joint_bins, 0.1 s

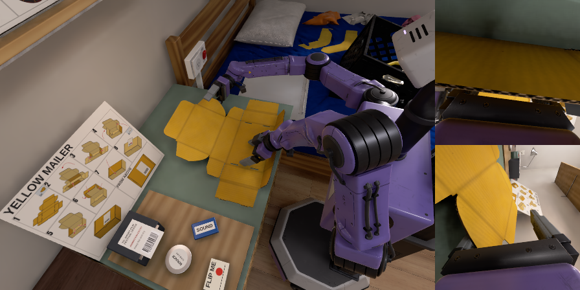R joints 86 44 89 66 7 -67 11, 654 -128 86, 18 97 -18, -11 20 97, 94. L joints 163 -10 48 125 -68 -41 128, 427 -3 21, 63 3 -78, -5 100 0, 90. Torso joints 553. Base. Camera 249 468 751, 33 -50 -80, -89 -44 -10

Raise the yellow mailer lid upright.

127 139 134 145 126 130 120 255 128 128 128 128 128 128 128 244 128 128 128 128
